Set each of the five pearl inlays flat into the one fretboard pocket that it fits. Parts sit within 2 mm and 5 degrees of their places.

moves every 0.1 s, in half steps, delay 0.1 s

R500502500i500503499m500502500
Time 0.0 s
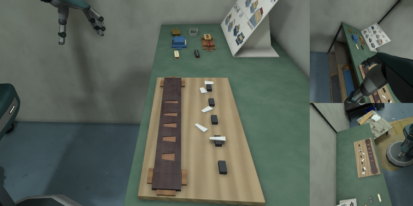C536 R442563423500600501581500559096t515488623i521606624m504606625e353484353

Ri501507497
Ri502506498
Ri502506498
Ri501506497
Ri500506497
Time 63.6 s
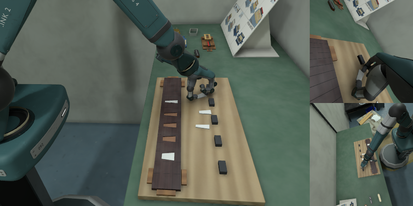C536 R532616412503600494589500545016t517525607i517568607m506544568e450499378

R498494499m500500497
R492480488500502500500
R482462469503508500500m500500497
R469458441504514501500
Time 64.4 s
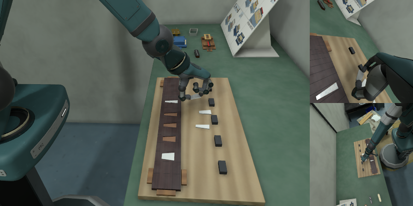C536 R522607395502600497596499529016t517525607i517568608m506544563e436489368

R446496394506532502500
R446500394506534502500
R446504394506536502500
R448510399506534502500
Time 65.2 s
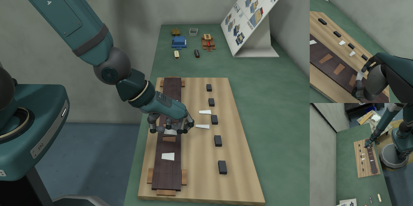C536 R503609360501600506599500488016t517525607i517568608m506545563e424485359

hold
R500504494
hold
hold
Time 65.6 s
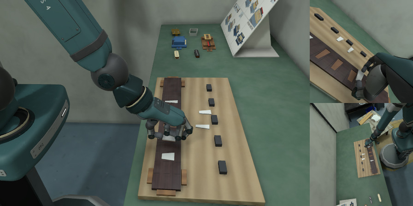C536 R503610359501600505599500487016t517525607i517568608m506545563e424485358

hold
R502504507501500498500
R505508512
R507514517503500500500
R508518518504500498500
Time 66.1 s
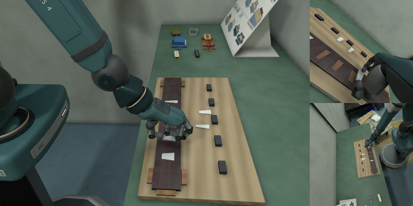C536 R504611360501600506599500488016t517525607i517568608m506545563e426486359

R505518512
R502518507
R500512503
hold
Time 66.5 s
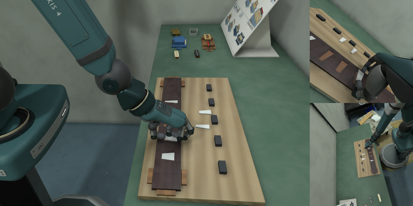C536 R505614362502600508599499488016t517525607i517568608m506545563e430487359

hold
Rt500504498i500496498
Rt500501500i500499500
Rt500499500i500501500
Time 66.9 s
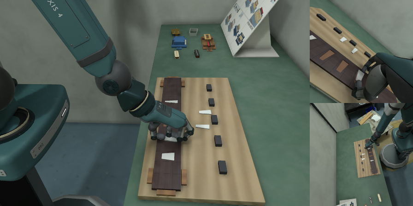C536 R504614362502600508599499488016t517525607i517568607m506545563e430487359

Rt500496500i500503500
Rt500495500i500505500
hold
hold
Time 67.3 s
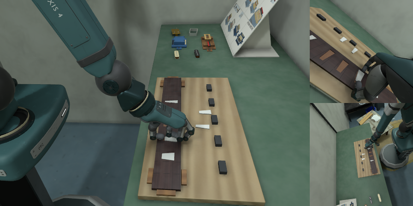C536 R504614362502600508599499488022t517521607i517572608m506545563e430487359

Rt499499500
Rt499499500
hold
R497502500
R494502500500500503500
R492502501500500506500
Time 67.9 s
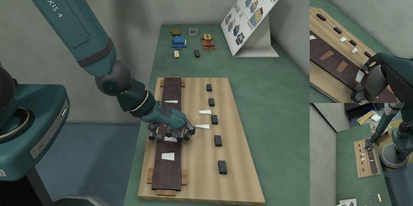C536 R504614362502600508599499488024t516519607i517573608m506545563e430487359

R489502501t500501500m500500502
R489504501500500503500m500499503
R492504501500500503500i499500500
hold
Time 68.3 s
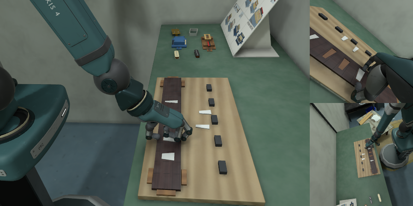C536 R502614363499600508599502488023t516520607i517573607m506544565e428486359

R497502500500500503500
hold
R500500500
R503496500
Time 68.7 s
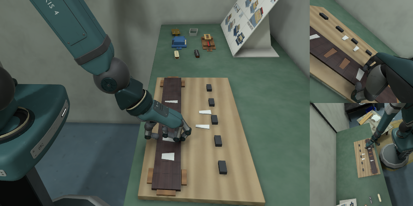C536 R502614363498600508599503488023t516520607i516574607m506544566e428486359

R503486500i500499500
R503478500m500500502
R503476500m500500505
R501480498m500500506
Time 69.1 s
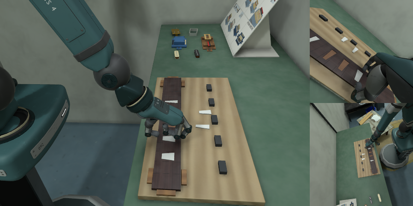C536 R502610363498600508599503488023t516520607i517573608m506544567e424485359

R501490498m500500505
R500498500m500500503
Rm500500502
hold
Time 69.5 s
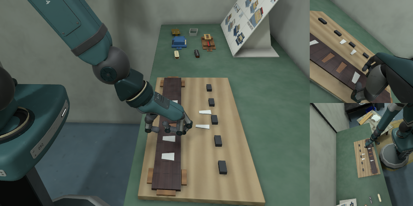C536 R502608363498600508599503488023t516520607i517573608m506543573e422485359

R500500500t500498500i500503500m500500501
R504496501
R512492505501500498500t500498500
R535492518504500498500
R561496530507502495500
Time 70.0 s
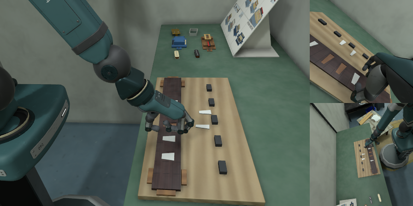C536 R504607363498600509599503487026t516518607i516576608m506543574e423485360

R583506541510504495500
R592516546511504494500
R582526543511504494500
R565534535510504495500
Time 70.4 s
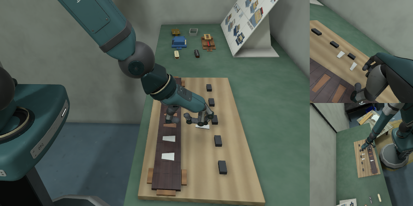C536 R521608372501599515599501486027t516518607i516576608m506543574e437489362

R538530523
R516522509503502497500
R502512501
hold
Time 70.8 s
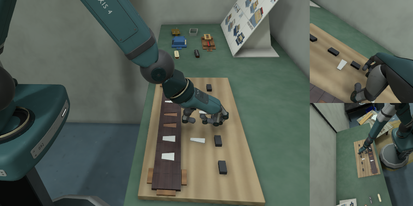C536 R528613376503598519599500484027t516518607i516576608m506543574e444493363

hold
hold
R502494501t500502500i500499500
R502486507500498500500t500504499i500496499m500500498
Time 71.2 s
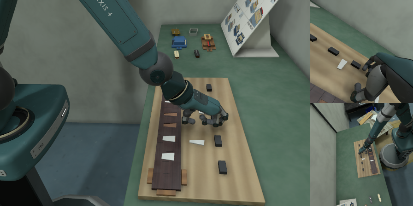C536 R527613376504598519599500484026t516518607i516576608m506543574e444492363

R509478532500492500500t500501500i500499500m500501500
R518476561500486500500m500500501
R522496575500484503500m500500501
R522518572500486503500
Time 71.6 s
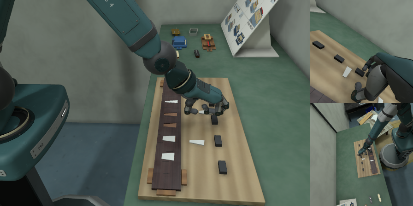C536 R530609386502598519600500491024t516520606i516574608m506544574e443492366

R514526547500490500500
R506522521
R498512506501500498500
hold
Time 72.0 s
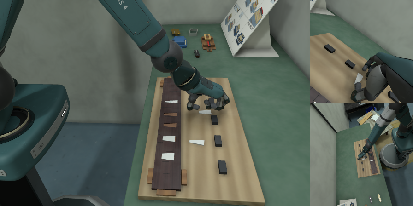C536 R532613392501598519600500496025t516519607i516575608m506544574e447495368

hold
R500502500
hold
R501508498
R501514498
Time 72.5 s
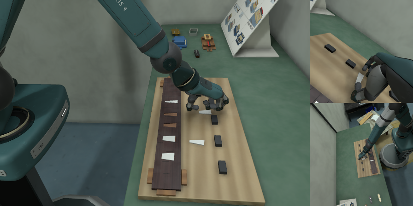C536 R532613392501598519600500495025t516519607i516575608m506544574e447495369

R501516498
R500516500
R498512499
hold
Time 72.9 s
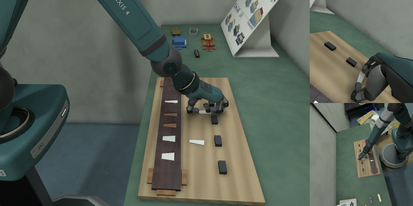C536 R532616392501598519600500495025t516519606i517575607m506544574e449496369

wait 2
Rt500504500i500495500
hold
Ri500495500
Ri500495500
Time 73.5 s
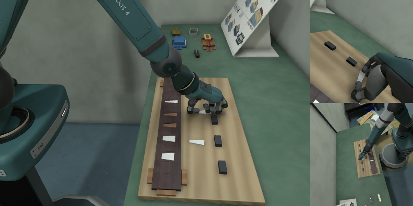C536 R532616392501598519600500495020t517522606i517570607m506544574e449496369

Ri500495500
Rt500499500i500499500
Rt500502499i500498499m500500499
Rt500504499i500497498m500500497
Rt500505499i501495498
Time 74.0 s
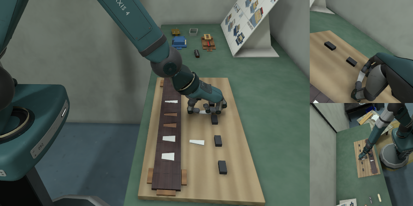C536 R532616392501598519600500495018t517522606i517568608m506544574e449496369

Rm500500497
Rt500505499i501493498m500500497
Rm500500497
Rm500500497
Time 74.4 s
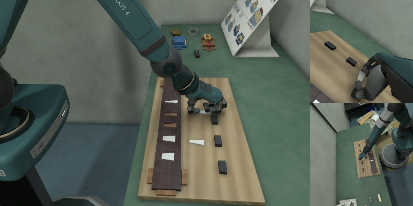C536 R532616392501598519600500495018t517523607i517568608m506544569e449496369

hold
Rm500500497
R500502500
R500496500m500500497
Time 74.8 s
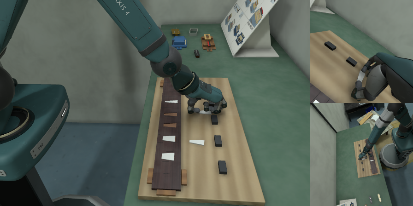C536 R532616392501598519600500495018t517523607i517568608m506544566e449496369

R493482496t500504498i501494498
R481462489t500502498i501496498m500501498
R460456473498502499500i500497499m500501500
R433464455497504500500m500500502
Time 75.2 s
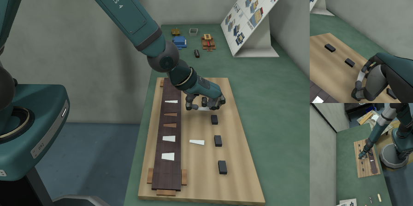C536 R528609389501598518600500495018t517523607i517569608m506545563e442492367

R413478445497506500500t500502499i501496499
R405490441496508502500i501495498
R416506445496508502500t500503499
R433520455i501494498m500501499
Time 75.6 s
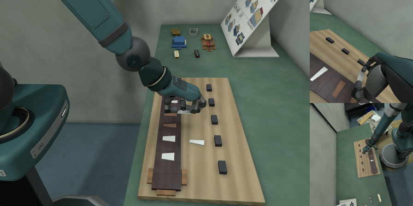C536 R510606378502599516599499490018t517523607i517569608m506544565e427486362

R457526470497504503500t500504498m500501498
R479522484t500503498i501495498
R492514493t500502499i500496499m500499500
Rm500499502
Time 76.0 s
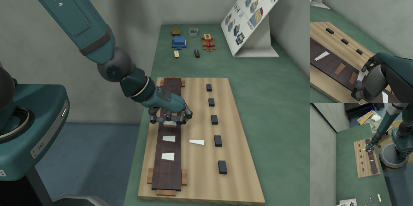C536 R505610374502599515599500488018t517523607i517569608m506545564e426486362

hold
R501502498m500500502
hold
hold
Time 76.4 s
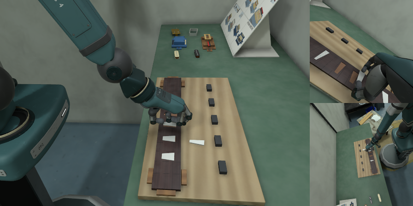C536 R505610374501599515599500488018t517523607i517569608m506544566e427486361

R502504504500498500500
R505506510498496499500
R507512517498494499500
R507516519500494500500
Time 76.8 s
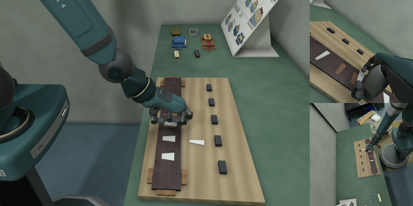C536 R505611375502599515600500491018t517523607i517569608m506544566e428486362

R505518512500496500500
R503516505
hold
hold
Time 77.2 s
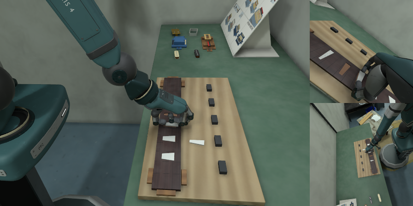C536 R506614377501599514600500492018t517523607i517569608m506544566e432487363

hold
Rt500501499i501498499
Rt500499500i500499500
Rt500498500i500502500
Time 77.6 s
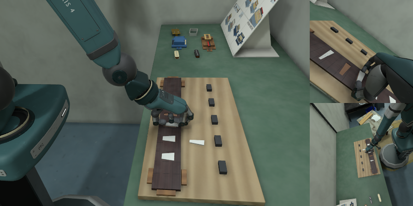C536 R506614377501599515600500492018t517523607i517569608m506544566e431487363

Rt499495501i499505500
Rt499496500i499507500m500500502
Ri499504499m500499504
Rt500500499m500500505
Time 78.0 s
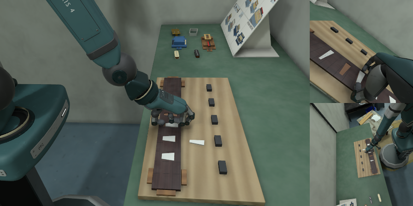C536 R506614377501599515600500492025t516519607i516575608m506544568e431487363

Rm500500505
hold
R497502500m500500502
R494502500499500502500m500500501
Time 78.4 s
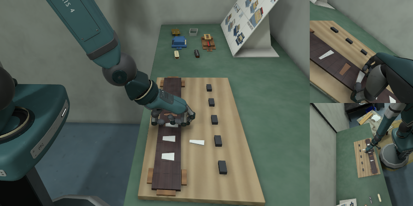C536 R506614377501599515600500492025t516519607i516575607m506544573e431487363

R492504501500498503500
R489504501
R489504501500500503500
R490502502
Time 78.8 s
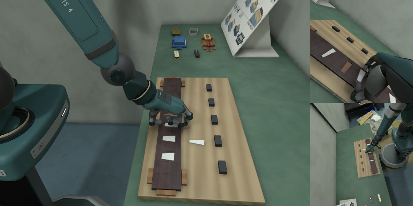C536 R504614377500599514600501493025t516519607i516575607m506544574e430487363

R493502502
R497502500499498502500
hold
R500502500500500500500
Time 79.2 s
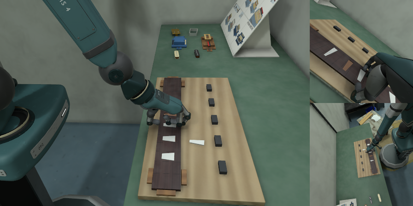C536 R503614377498599514600502494025t516519607i516575607m506544574e430487363

R500498500
R503490500
R504480498
R503476500
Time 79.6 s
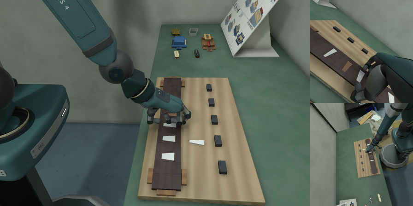C536 R503612377499599514600502493025t516519607i516575607m506544574e428486363

R502476501
R500486500
R500494500
hold
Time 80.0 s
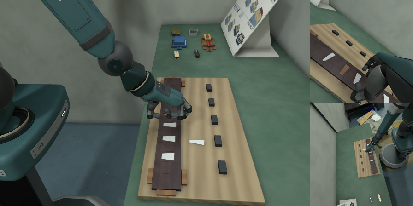C536 R503608377499599514600502493025t516519607i516575607m506544574e424485362

hold
hold
R501488498
R501476498
R500480500
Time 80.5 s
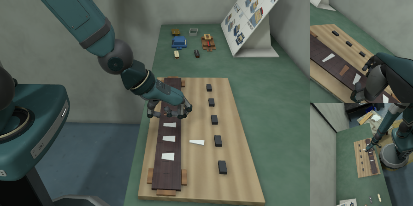C536 R504605377499599514600502493025t516519607i516575607m506544574e421484362

hold
R500502500
hold
hold
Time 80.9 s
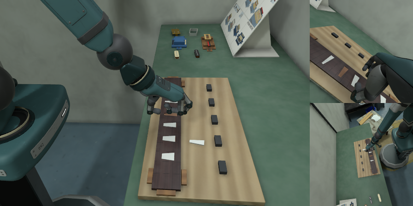C536 R504604377499599514600502493025t516519607i516575607m506544574e420484362

Rt500499504i500503506m500500505
Rt502491513i500513515m499503521
Rt501480517i501524516m498523542
Rt497473511i504525508m498555543
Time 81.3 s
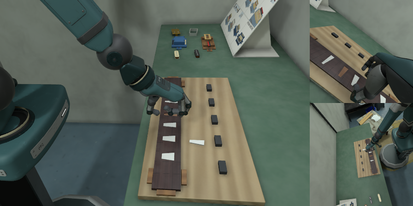C536 R503604377499599514600502493045t518509620i516590623m505548599e420484362

Rt498479504i505515502m499552527
Rm500534507
Rt500496499i502501500m500517500
hold
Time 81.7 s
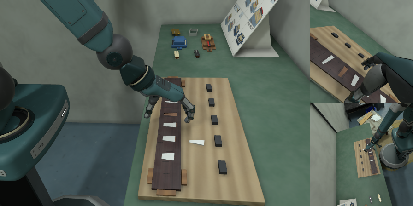C536 R503604377499599514600502493096t516489623i521605625m504602625e420484362

hold
hold
Ri501508497m500502500
Ri502506498
Ri502506498
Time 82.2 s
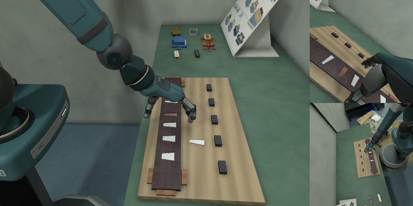C536 R503604377499599514600502493096t515488623i522609623m504607625e420484362

Ri501506497
Ri500506497
Ri500506497
Ri501506497
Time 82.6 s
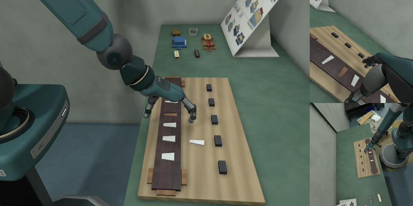C536 R503604377499599514600502493096t515488623i523617619m504608625e420484362

Ri501505497
Ri501505497
Ri500505497
Ri500505497
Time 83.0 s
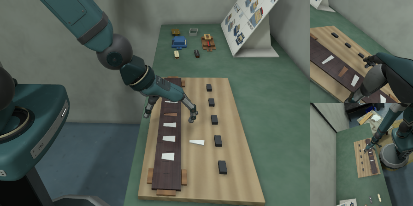C536 R503604377499599514600502493096t515488623i524622616m504608625e420484362

Ri500505496
R500500500i500505496
R503492500503506505500i501505496
R505484497508514512500
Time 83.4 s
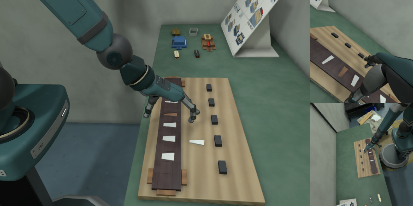C536 R504603377498599515600503492096t515488623i524625614m504608625e420484362

R515476492516532524500i501505496
R523472489522550535500i500505496
R534474485524562542500i500505496
R537480482523568544500i500505496
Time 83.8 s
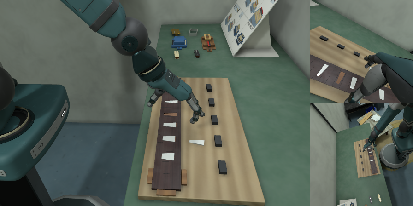C536 R507598376483593531589528464096t515488623i524627613m504608625e422485361

R541490480517570544500i500505496
R542498476513570543500i501505496
R544512474508568542500i501505496
R541522475505562537500i501505496
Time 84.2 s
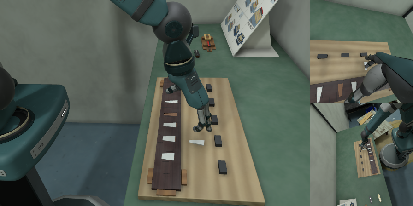C536 R516596373476583551549555433096t515488623i525631610m504608625e437489361

R526526483503540524500i500503497
R511522494499516510500i500501499
R500514500i500499501
hold
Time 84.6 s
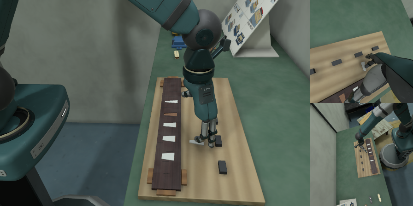C536 R519600371477580556530560426096t515488623i525634608m504608625e445493360

hold
hold
R500508500i500501499
R500514500
R505512497500500500500
